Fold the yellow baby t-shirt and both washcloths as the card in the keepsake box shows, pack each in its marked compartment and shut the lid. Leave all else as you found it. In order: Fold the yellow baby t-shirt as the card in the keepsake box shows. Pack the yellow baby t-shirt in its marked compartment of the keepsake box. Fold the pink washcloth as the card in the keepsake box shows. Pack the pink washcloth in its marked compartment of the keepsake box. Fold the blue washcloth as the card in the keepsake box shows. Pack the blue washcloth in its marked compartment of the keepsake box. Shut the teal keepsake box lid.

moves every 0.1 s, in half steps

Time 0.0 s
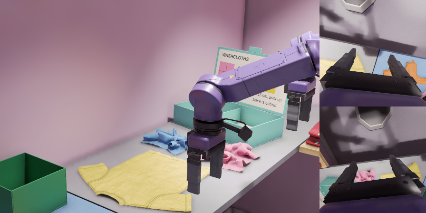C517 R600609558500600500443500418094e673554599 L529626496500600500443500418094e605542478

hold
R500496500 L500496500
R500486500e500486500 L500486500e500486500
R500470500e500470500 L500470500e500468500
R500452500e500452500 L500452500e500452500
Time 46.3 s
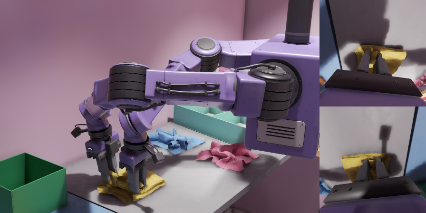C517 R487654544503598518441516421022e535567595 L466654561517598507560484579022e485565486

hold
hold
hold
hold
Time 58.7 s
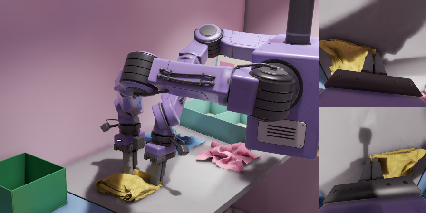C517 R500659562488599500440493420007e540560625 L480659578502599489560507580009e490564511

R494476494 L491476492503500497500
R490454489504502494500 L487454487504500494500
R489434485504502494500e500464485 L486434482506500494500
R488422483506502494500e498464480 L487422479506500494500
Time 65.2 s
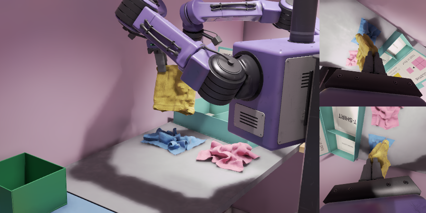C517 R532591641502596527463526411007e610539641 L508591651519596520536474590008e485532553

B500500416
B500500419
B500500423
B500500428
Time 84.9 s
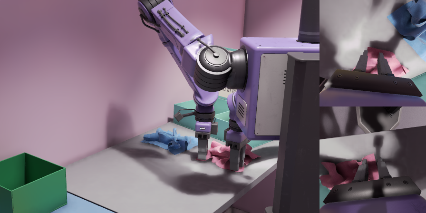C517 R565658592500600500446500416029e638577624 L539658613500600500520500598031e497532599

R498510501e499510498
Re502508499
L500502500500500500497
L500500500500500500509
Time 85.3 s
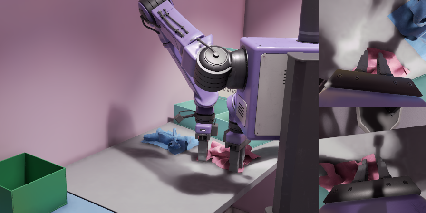C517 R565659592500600500446500416029e638579624 L539659613500600500520500598028e498533600

hold
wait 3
L502502499
R500504500
R500506500 L500504500
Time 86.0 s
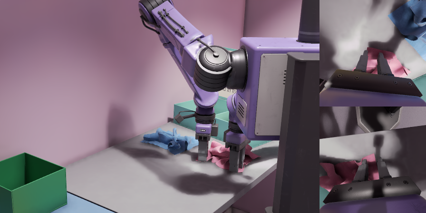C517 R565660592500600500446500416029e638579624 L540660613500600500520500598030e498533600

R500508500 L501504502
R500506500 L500506500
R500506500 L500506500
R500506500 L500506500
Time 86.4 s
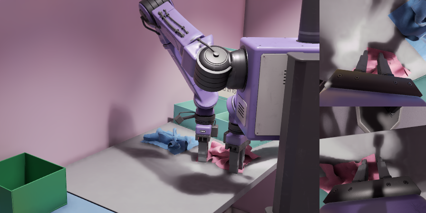C517 R565660592500600500446500416029e638579624 L539661613500600500520500598030e498534601

L500506500
hold
R500506500
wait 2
R500506500500500500495 L500506500500500500495
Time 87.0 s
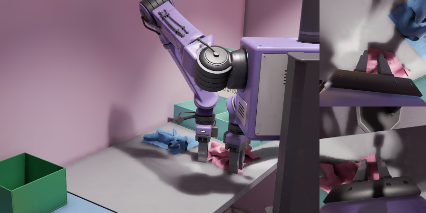C517 R565661592500600500446500416029e638579624 L540661613500600500520500598030e498534601

L500504500
R500504500
R500504500498500501497
R500504500498500501490
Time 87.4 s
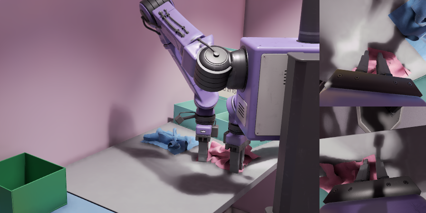C517 R565661592500600501446501416022e637579624 L540661613500600500520500598025e498534601

hold
R499504498498500501504 L500504500500500500494
hold
hold
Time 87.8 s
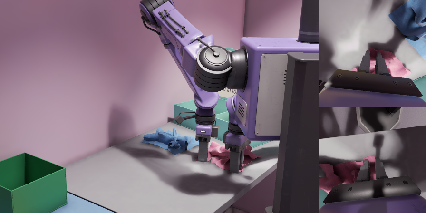C517 R565660592500600500446500416019e638579624 L540661613500600500520500598019e498534601

hold
R500506500500500500495 L500504500500500500495
hold
hold
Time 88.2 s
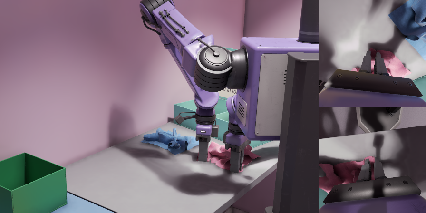C517 R565661592500600500446500416014e638579624 L540661613500600501520500598015e498534601

R500504500
R500504500498500501495 L498504501499500498495
hold
L498504501500500500497
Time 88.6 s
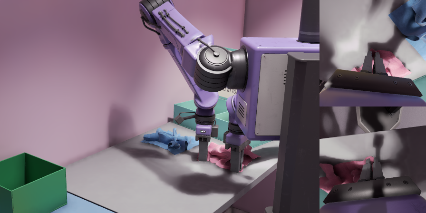C517 R565660592500600500446500416009e638579624 L540661613500600500520500598005e498534601

R500506500
R500506500500500500495 L500506500498500501495
R500506500500500500495
R500504500
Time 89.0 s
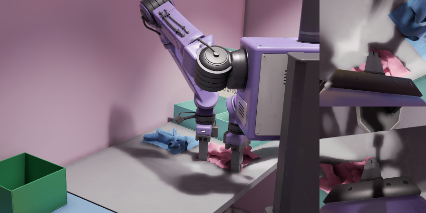C517 R565660592500600500446500416003e638579624 L540661613500600500520500598002e498534601

L500504500500500500500
hold
R500506500
hold
hold
R500504500
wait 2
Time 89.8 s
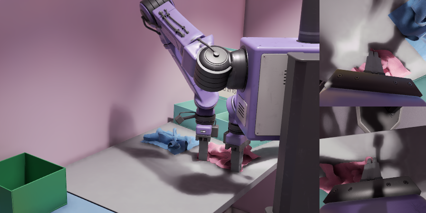C517 R565660592500600500446500416003e638579624 L540661613500600500520500598002e498534601

R500506500
hold
hold
R500504500
L498506501
hold
R500506500 L500504500
hold
hold
hold
R500504500
hold
hold
R500506500
hold
hold
R500504500 L498506501
hold
hold
R500506500 L500504500
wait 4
R500504500
hold
hold
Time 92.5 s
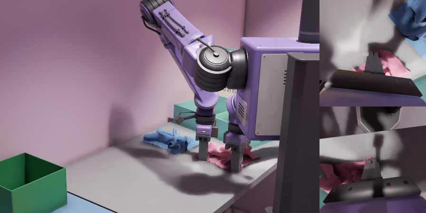C517 R565660592500600500446500416003e637579624 L540661613500600500520500598002e498533601

R500506500
hold
hold
L498506501
R500504500
hold
R500506500 L500504500
hold
hold
hold
R500504500
hold
hold
R500506500 L500506500
hold
L498504501
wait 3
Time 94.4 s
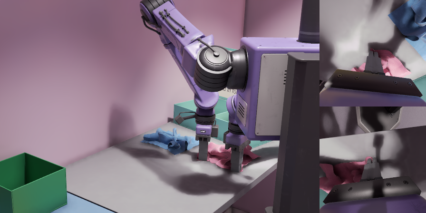C517 R565660592500600500446500416003e637578624 L540661613500600500520500598002e498533601

R504490501 L496488501500502500500
R507472502500502500500 L495470504
R512446505500504500500 L492446509500504500500
R518426505e527452512 L492428509498506501500
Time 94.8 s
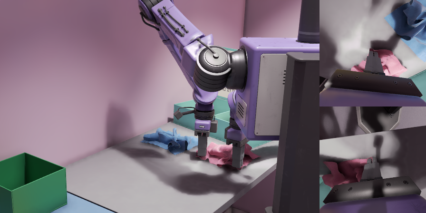C517 R565657592500600500446500416003e638575625 L539657614500600500521500598002e498530598

R523416507500504500500e533450512 L492418509498508501500
R526416508e533450510 L494416508498508501500
R527418512500498500500e536448507 L497418509e468466433
R528420516500490500500e540450506 L497420509
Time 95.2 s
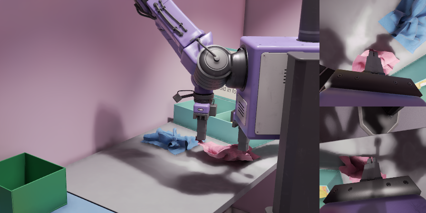C517 R570641594499600500445499417003e644567627 L537641616500600500525500597002e493522587

R533422519499482498500e544456505 L499422509
R536422522499478498500e552460504 L500422506
R540424525499476498500e553464502 L502424506
R541426529500476500500e559464500 L504424505
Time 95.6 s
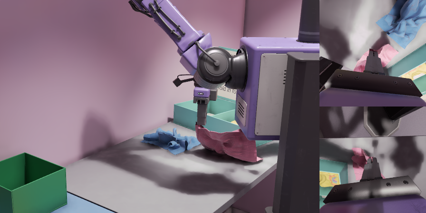C517 R576628598500600500455499410003e652560627 L537628617500600500525500597002e490519577

R541426531500476500500e560464497 L504426507
R542428533500476500500e557466494 L506426506500498500500
R542428533501476497500e557472494 L508428504500492500500
R542428533501476497500e552474492 L511428503500488500500
